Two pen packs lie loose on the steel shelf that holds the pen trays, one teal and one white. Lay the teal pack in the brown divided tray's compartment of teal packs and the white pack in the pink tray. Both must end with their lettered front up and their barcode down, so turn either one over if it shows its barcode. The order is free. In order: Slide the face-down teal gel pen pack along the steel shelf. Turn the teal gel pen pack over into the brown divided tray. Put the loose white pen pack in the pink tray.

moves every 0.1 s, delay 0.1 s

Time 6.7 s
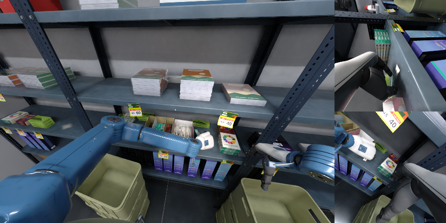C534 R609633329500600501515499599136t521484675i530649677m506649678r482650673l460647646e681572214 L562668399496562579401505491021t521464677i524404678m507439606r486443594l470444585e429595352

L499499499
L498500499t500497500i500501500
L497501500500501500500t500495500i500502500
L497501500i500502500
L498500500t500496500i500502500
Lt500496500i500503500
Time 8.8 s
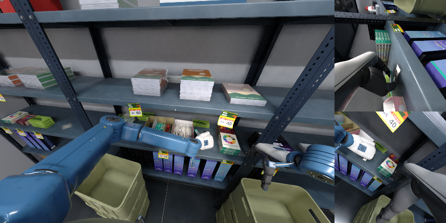C534 R609633329500600501515499599136t521484675i530649677m506649678r482650673l460647646e681572214 L562666397497562579400505492005t521450676i522410678m509438596r486443586l470443577e428595352

L510493471m501500500e512499501
L512497464499500500500t500497500l500500501
L514499460499500500500
L514500459498500500500
L513499461t499495499i500505499e520509497
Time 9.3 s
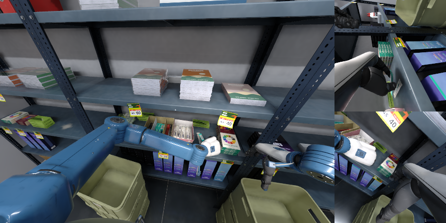C534 R609633329500600501515499599136t521484675i530649677m506649678r482650673l460647646e680572215 L568665383498563578400505493005t521451677i522410678m510438595r486441585l469443577e433597352

L512500462499500500500i501506498l501500500e521508497
L510503469t499494498i501507498m499499499r500499499l501500499
L507507477499500500500t500493498m499499498r500499498l501500498
L504508487m500499497r500499497l500499498
L501507493t500495499i500504499m500500499
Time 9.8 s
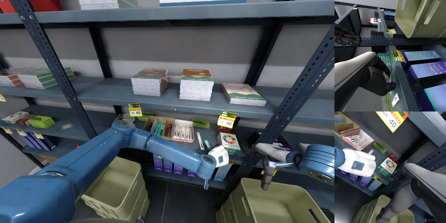C534 R608633329500600501515499599136t521484675i530649677m506649678r482650673l460647646e680572215 L574668367498564577400505493005t520450677i522411678m509437593r486441583l469442576e441603350

L500503497t500496499m500500501r500500501l501500501
Lm500501502
Lm500501502r500501502l501501502
Lm500500502
L499499499
Lt500498500i500502500
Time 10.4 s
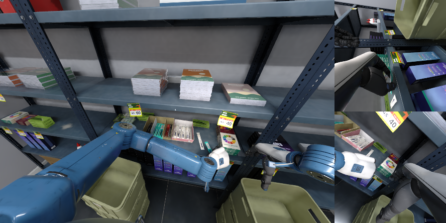C534 R608633329500600501515499599136t521484675i530649677m506649678r482650673l460647646e680572215 L574669367498564576400505493005t520450677i522410678m509438596r486441585l470443577e442603350

Lt500501500i500501500m500500499
Li500499500
hold
Lt500501500i500499500
Li500498500
Lt500505500i500495500m500500501
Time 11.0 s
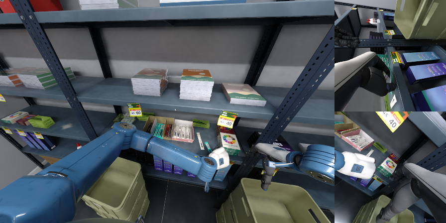C534 R608633329500600501515499599136t521484675i530649677m506649678r482650673l460647646e680572215 L574669367498564576400505493008t519452677i522409678m509438595r486441585l470443577e442603350

Lt501509500i499494500m500501504r500500503l500500502
Li499496500m500502505r500501506l500501502
Lt502505500i499500500m500502505r500501507l500501502
Li500502500m500501504r500502504l500500502
Li500503500r500500503l501500502
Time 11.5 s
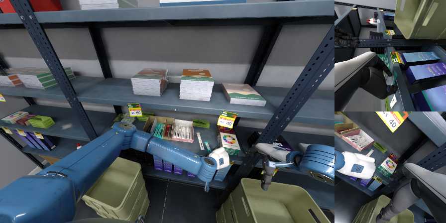C534 R608633329500600501515499599136t521484675i530649677m506649678r482650673l460647646e680572215 L574669367498564576400505493018t521461677i521403678m509440600r486443592l469444580e442603350

Lm499499503l501500502
Ll500500502
L499497498m500499502l500500503
L499494497m500499502
L499488494501500501500
L499481489501501502500l501501501e507487505
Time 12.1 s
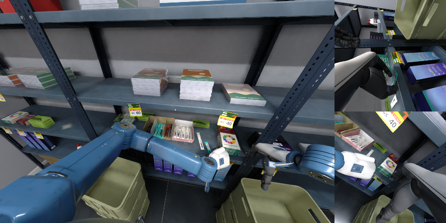C534 R608633329500600501515499599136t521484675i530649677m506649678r482650673l460647646e680572215 L574667366498564577400505494018t521462677i521405678m509439605r486442594l469444584e442603350

L500480481503504507500m500499501
L502486473506507513500
L503494466508510519500
L503499461510513523500e543473503
L502502463511514525500e547470501
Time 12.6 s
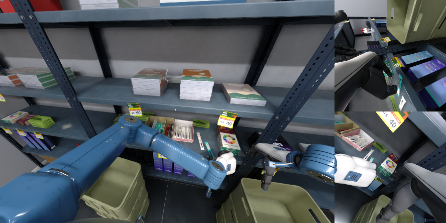C534 R609633329500600501515499599136t521484675i530649677m506649678r482650673l460647646e680572215 L575661355496557582401486505018t521462677i521405678m509438605r486443594l470445585e450595352

L501505467511514525500e546475497
L500507476511513525500e534496493
L499509485510513526500e521518489
L498512492510513526500e511533487
L498511496510513525500e508535486
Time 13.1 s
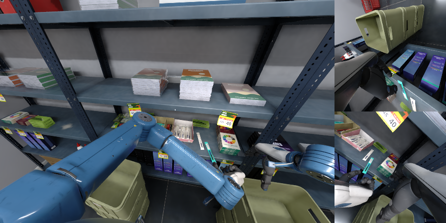C534 R608633329500600501515499599136t521484675i530649677m506649678r482650673l460647646e680573215 L576664344497538592420444521018t521462677i522405678m509438605r486443594l470445585e467589351

L498512496511513524500e507535485
L498511496511513524500e506536483
L497511498511514525500e505535482
L497509500511514525500e503533483
L496508503512514524500e502531483
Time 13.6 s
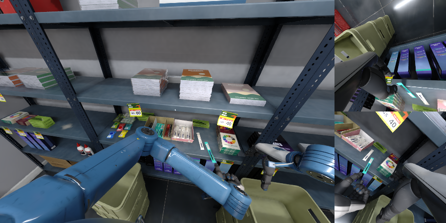C534 R608633329500600501515499599136t521484675i530649677m506649678r482650673l460647646e680573215 L576670343510521597462410523018t521462677i522405678m509438605r486443594l470445585e470609343

L496506506512513524500e501529483
L496505510511512523500e499526485
L497503513509511520500e497522487
L497502518507508514500e492519490
R499498499 L497500523504504507500e489516492
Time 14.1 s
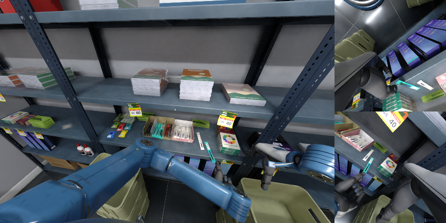C534 R608633329500600501515499599136t521484675i530649677m506649678r482650673l460647646e680573215 L576672349524512596501401512018t521462677i522405678m509438605r486443594l470445585e468621336

L497500523e489512495
L497499518501500500500e493505499
L498499510
L499498504
hold
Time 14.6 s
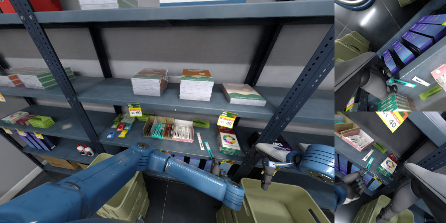C534 R608633329500600501515499599136t521484675i530649677m506649678r482650673l460647646e680572215 L575672357525511596503401511018t521462677i522405678m509438605r486443594l470445585e464624335

hold
hold
L497497501t500496500i500504500
L495496503t500494500i500505500
Lt500494500i500506500
L497498501t500495500i500506500
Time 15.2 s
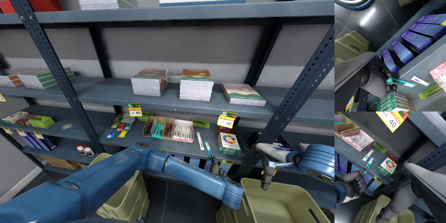C534 R608633329500600501515499599136t521484675i530649677m506649678r482650673l460647646e680573215 L574671358525511596503401511011t522456677i522410678m509438605r486443594l470445585e463623336

Lt500495500i501506500
Lt500495500i501506500
Lt500495500i501506500
Lt499495500i500506500
Lt499495500i500506500
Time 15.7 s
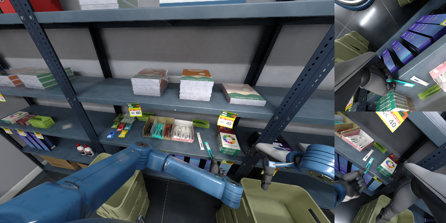C534 R608633329500600501515499599136t521484675i530649677m506649678r482650673l460647646e680572215 L574671358525511596503401511000t522449677i523419679m509438606r486443594l470445585e462623336

Lt500494500i501506500
Lt501496498i501505498l500500499
Lt502491496i502509496m500500496r500500497l500499497
Lt502486494i502514494m500501495r500500496l501500496
Lr500500496l501499496
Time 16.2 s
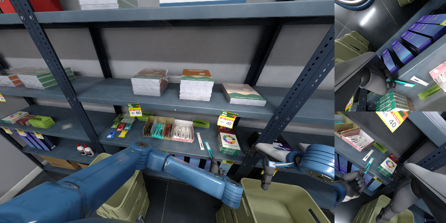C534 R608633329500600501515499599136t521484675i530649677m506649678r482650673l460647646e680572215 L574671358525511596503401511000t522447676i523422678m509438602r486443591l470444582e463623336

Lt501486496m500500495r500500496l501499496
L499496499m500500495r500500496l501499497
L499492497r500499496l500499497
L496486495500500498500m500500496r500499496l500499497
L493481493500500495500m500500496r499499496l500499497
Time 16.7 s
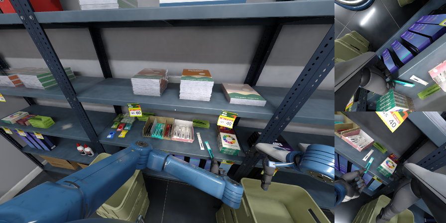C534 R608633329500600501515499599136t521484675i530649677m506649678r482650673l460647646e680572215 L574669357525511596502401511000t521447676i523422678m509439596r486442585l470442577e462623336

L485480493499499489500
L477485493499499481500m500499496r499499497l500499497
L469490494499499475500
L465493494500499471500m500499497r500498498l500499498
L464493494500499470500
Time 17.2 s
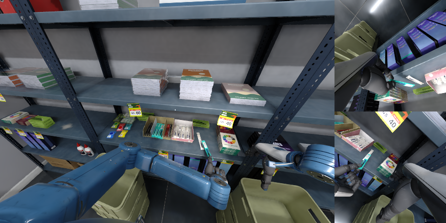C534 R608633329500600501515499599136t521484675i530649677m506649678r482650673l460647646e680572215 L563661354526505597470406513000t521447676i523422678m509437590r486441581l469441573e442627336

L464494493500499469500
L464494494500499469500m500499499r500498499
L464495494501499469500
L464495495501499470500
L464495495501499470500e440511468
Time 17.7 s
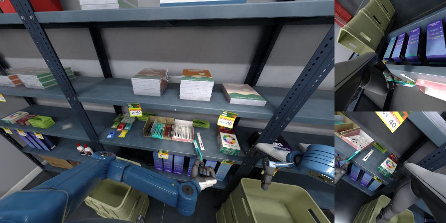C534 R609633329500600501515499599136t521484675i530649677m506649678r482650673l460647646e681572215 L546658351521494598426434511000t521447676i523422678m509436589r486439580l469440572e410636324

L463495497501499470500e443509466
L463496498501499469500e448509463
L464496499501498469500e453509461
L464496499501498470500e460507463
L464496500501498470500e467504467
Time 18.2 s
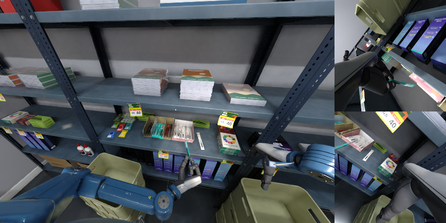C534 R609633329500600501515499599136t521484675i530649677m506649678r482650673l460647646e681572215 L530655351512487598403475508000t521447676i523422678m509436589r486439580l469440572e389639310

L464498501500498470500e473503472
L464497503499498470500e479501477
L464498505499497470500e484501482
L464497506499496470500e489502485
L464497506498496470500e493503487
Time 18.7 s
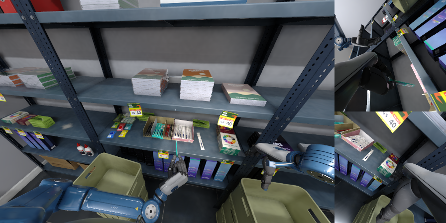C534 R609633329500600501515499599136t521484675i530649677m506649678r482650673l460647646e681572215 L510653353499487599405531503000t521447676i523422678m509436589r486439580l469440572e375640295

L463498508498496470500e494503488
L463498510498496470500e496504490
L463499511498496470500e499505491
L463499511497496470500e500506491
L462499512497495470500e501505491
